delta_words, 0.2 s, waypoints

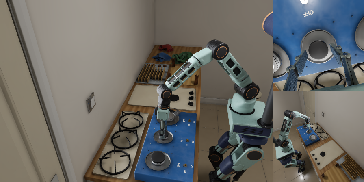R 117 916 1038, 0 100 0, -26 0 -97, 72. Base. Camera 1886, -3 51 86, 100 5 0

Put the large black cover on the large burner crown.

R right 4 up 13 away 14 tipnear 1 open 36 B500501500
